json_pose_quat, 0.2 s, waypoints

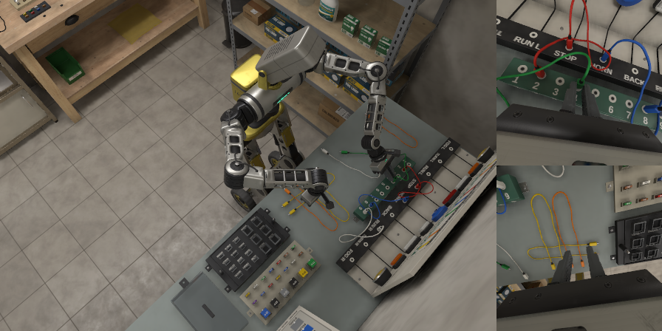R 470 -210 1028, 0 0 -100, 0 -100 0, 28. L 628 158 912, 70 8 -71, 11 -99 0, 12. Base. Camera 726 -736 2469, -34 29 -89, 71 70 -5
{"right": {"position": [0.470, -0.210, 1.028], "rotation": [0.000, 1.000, 0.000, 0.001], "gripper": 0.028}, "left": {"position": [0.628, 0.158, 0.912], "rotation": [0.020, -0.923, -0.050, -0.382], "gripper": 0.012}, "base": [0.000, 0.000, 0.000]}

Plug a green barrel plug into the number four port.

{"right": {"position": [0.470, -0.211, 1.028]}, "left": {"position": [0.628, 0.158, 0.897], "rotation": [0.020, -0.923, -0.050, -0.380], "gripper": 0.000}}
